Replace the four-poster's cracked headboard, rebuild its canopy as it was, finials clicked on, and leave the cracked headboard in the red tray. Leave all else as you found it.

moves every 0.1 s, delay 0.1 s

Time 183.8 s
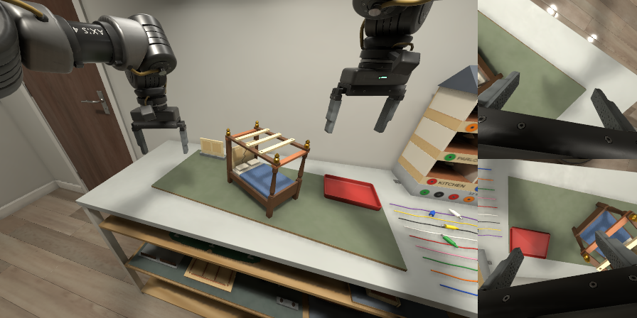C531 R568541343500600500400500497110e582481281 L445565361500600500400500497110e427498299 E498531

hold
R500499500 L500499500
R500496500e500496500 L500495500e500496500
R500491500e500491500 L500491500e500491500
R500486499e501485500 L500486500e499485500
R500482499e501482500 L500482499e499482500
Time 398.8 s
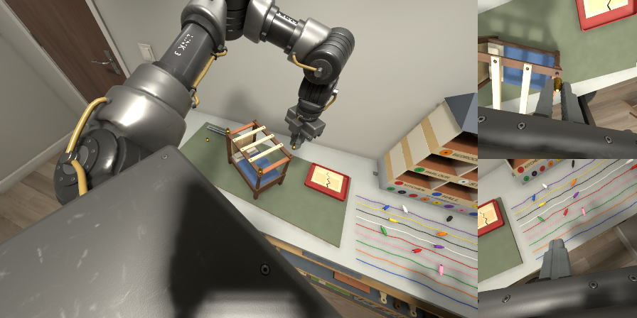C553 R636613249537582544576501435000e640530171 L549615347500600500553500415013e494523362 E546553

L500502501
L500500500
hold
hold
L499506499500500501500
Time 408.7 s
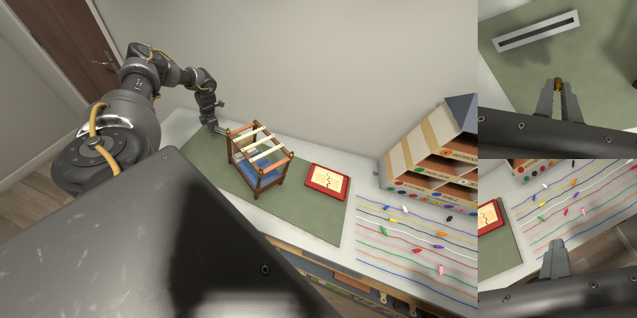C553 R636613249537582544576501435000e640529171 L465663412500600501553501415013e434559371 E546553

L538455488
L538456487
L538456487e517477503
L538458487
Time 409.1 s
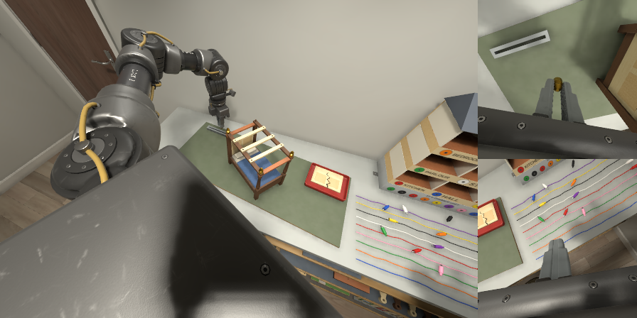C553 R636613249537582544576501435000e640529171 L479645408500600501553501415013e437551371 E546553

L541458487e526475503
L543462486e530474502
L544464485e534474501
L546466485e535470498
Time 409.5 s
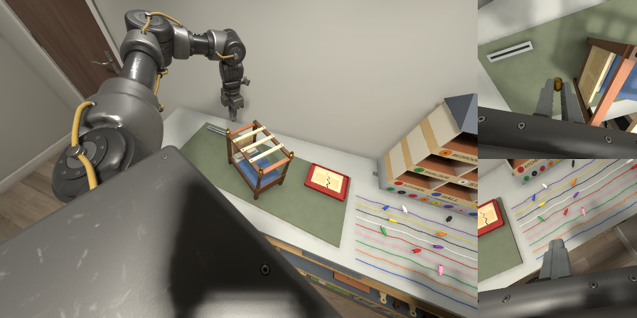C553 R636613249537582544576501435000e640529171 L495630403500600501553501415013e446541373 E546553

L546468485
L540474487
L532481489e528480495
L521489493
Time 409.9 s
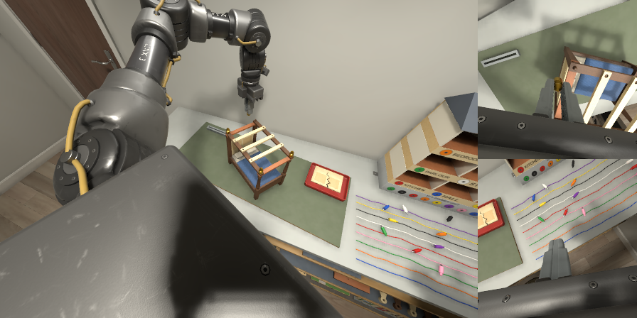C553 R636613249537582544576501435000e640529171 L512617397500600501553501415013e459531372 E546553

L513496496
L505504498
L502507500
L500506501
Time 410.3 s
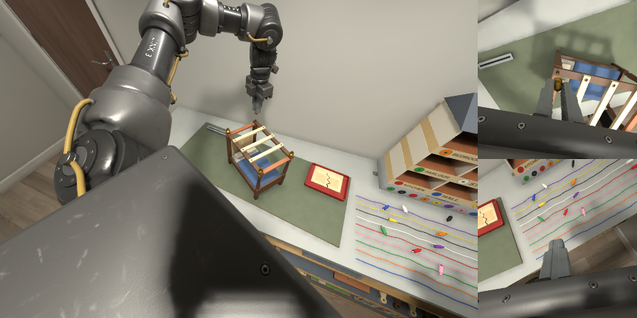C553 R636613249537582544576501435000e640529171 L518615395500600500553501415013e465528371 E546553

hold
hold
L499500499
hold
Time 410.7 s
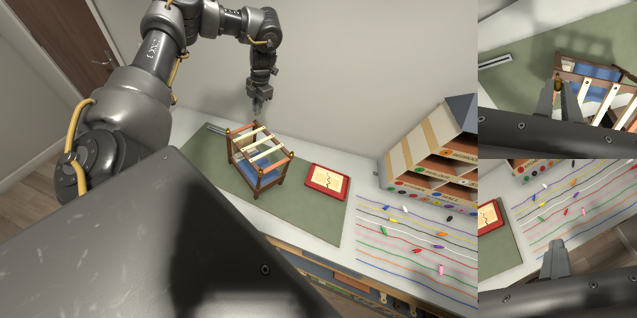C553 R636613249537582544576501435000e640529171 L518616395500600500553500415013e465529371 E546553

hold
L499506500
L499512499
L499516499
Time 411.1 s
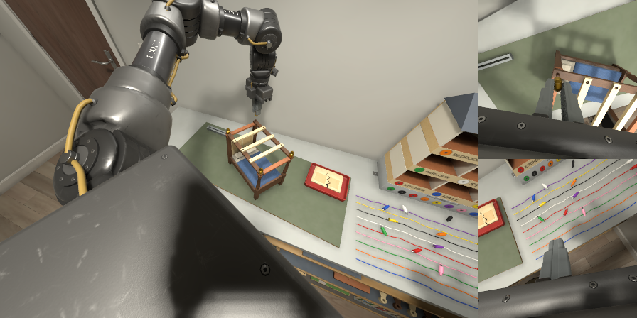C553 R636613249537582544576501435000e640529171 L518618395500600500553500415013e465529371 E546553

L500515499
L500514500
L500512500
hold
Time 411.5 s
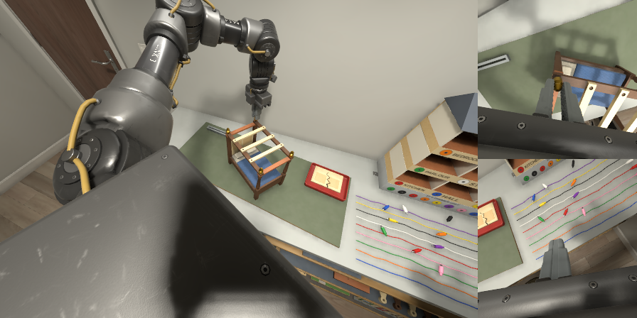C553 R636613249537582544576501435000e640529171 L518623395500600500553500415013e465533372 E546553

hold
hold
L500506500
L500511500
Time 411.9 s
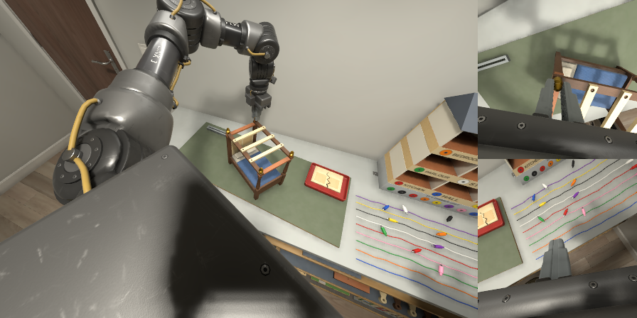C553 R636613249537582544576501435000e640529171 L518624395500600500553501415013e466534372 E546553

L499515499
L499519500
L499519500
hold
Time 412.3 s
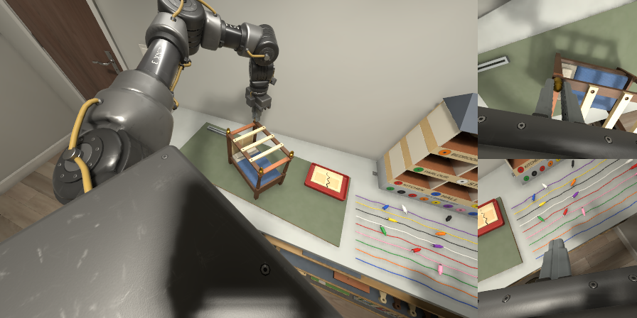C553 R636613250537582544576501435000e641529172 L519625396501600502553501415013e466535373 E546553

hold
hold
L498512500
L498506500
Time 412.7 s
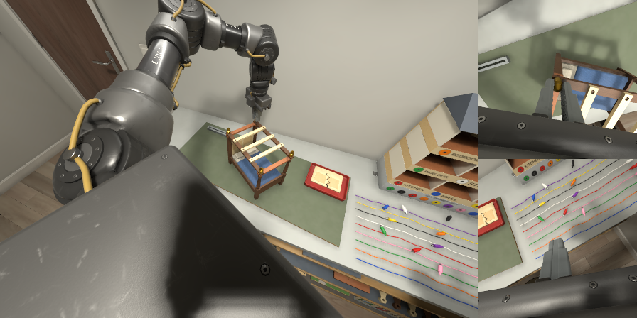C553 R636613250537582544576501435000e641530172 L519625396500600502553502415013e466535374 E546553

L499500500
L499495500
L499494500
hold
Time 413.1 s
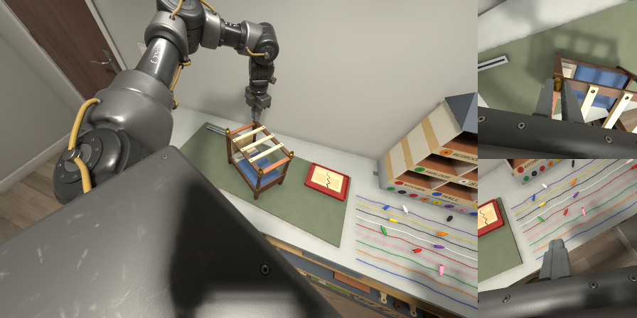C553 R636613249537582544576501435000e640529171 L518625395500600500553500415013e465534372 E546553

hold
hold
hold
L500501500
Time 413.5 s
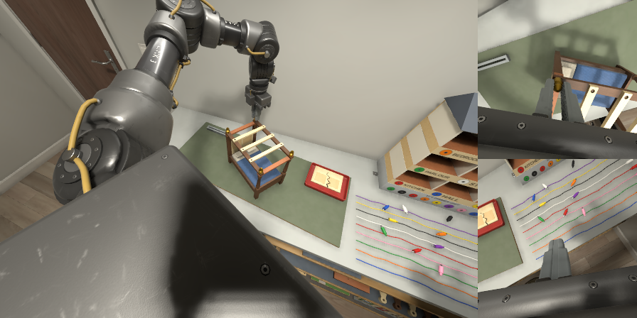C553 R636613249537582544576501435000e640529171 L518624395500600501553501415013e465533372 E546553

L500503499500500500522
L500503499
hold
hold
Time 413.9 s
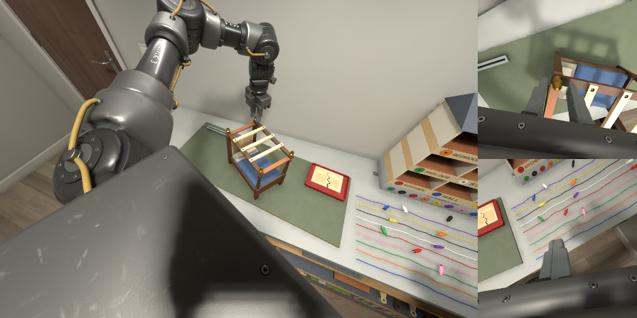C553 R636613249537582544576501435000e640529171 L518625395500600500553501415035e465534372 E546553

hold
hold
R500499500500500500540 L500496500
R500499500500500500540 L500491500
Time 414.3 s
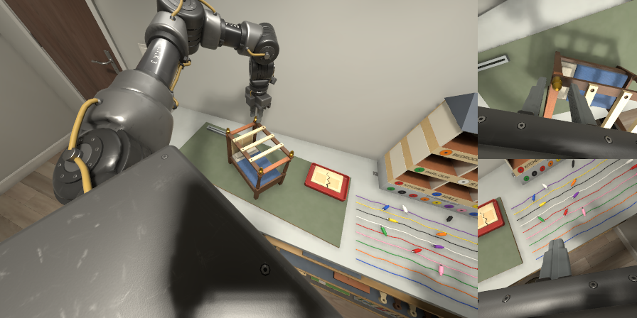C553 R636613249537582544576501435000e640529171 L518625395500600500553501415035e465534372 E546553

R500499500500500500540 L500484500
R500500500500500500540 L497482499500500500540
R500500500500500500540 L484481500500496500540
R499500500500500500540 L467483501500492500540e468489498
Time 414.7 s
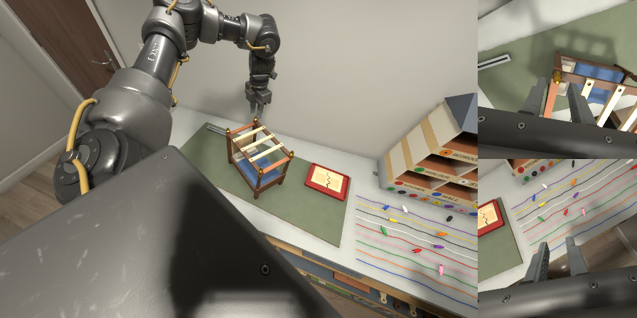C553 R636613249537582544576501435033e640529171 L517619395500600501553501415035e464531372 E546553

R499499500500500500539 L450488503500489500540
L441493503499488500500
L437497503499487500500
L441499503499487500500
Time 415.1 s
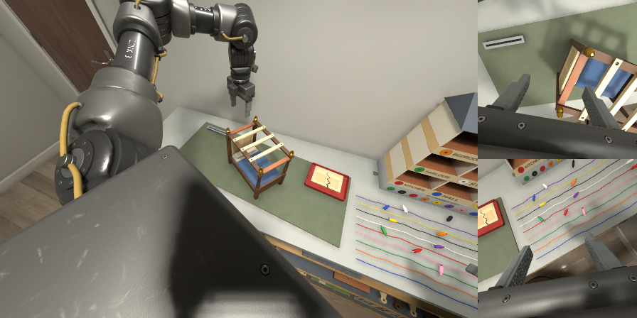C553 R636612249537582544576501435080e640529171 L499615396500600500565500424081e449529371 E546553

L453499502500490501500
L469499502500493501500
L485499501
R501501499
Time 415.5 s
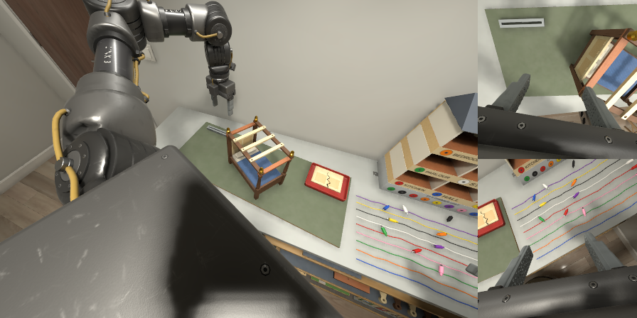C553 R636612249537582544576501435080e640529171 L482614397500600500574500432081e432532368 E546553

hold
hold
hold
hold
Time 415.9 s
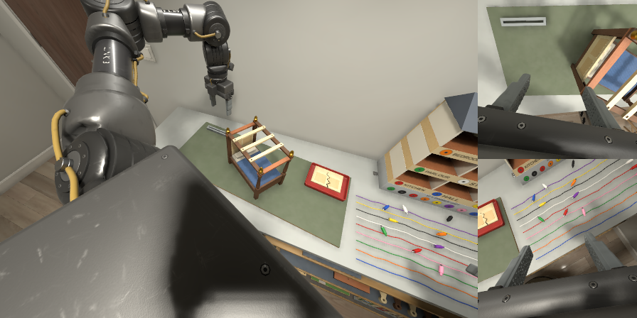C553 R636613249537582544576501435080e640529171 L481614397500600500574500433081e430533368 E546553

hold
R500500499
hold
hold
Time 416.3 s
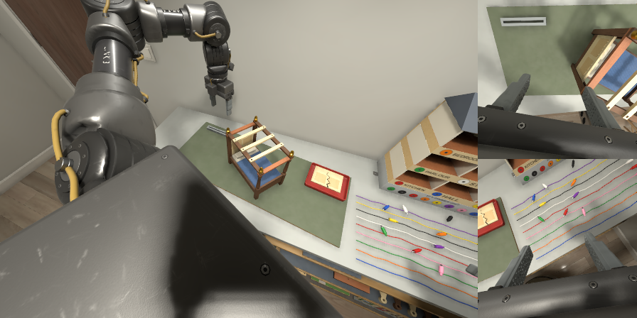C553 R636613249537582544576501435080e640529171 L481614397499600500574500433081e431532368 E546553

hold
hold
hold
hold
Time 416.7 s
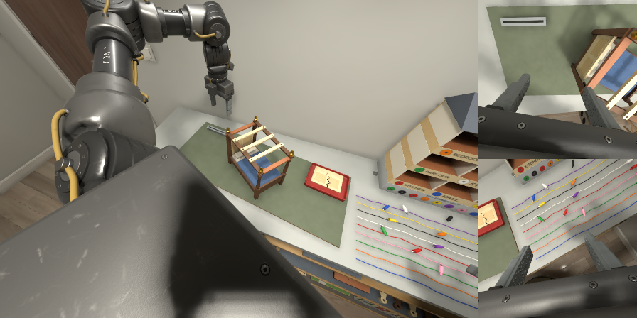C553 R636613249537582544576501435080e640529171 L481614397499600500574500433081e431533368 E546553

done
